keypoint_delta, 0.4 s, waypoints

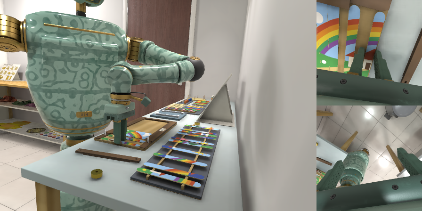R -420 -84 245, 0 100 0, -88 0 -48, 110. L -117 219 607, 0 100 -1, -37 -1 -93, 21. Base. Camera 240, 1 16 99, 100 -5 0

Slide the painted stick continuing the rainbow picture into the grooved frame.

R500500500 L515498538502500498500501499 B500500500
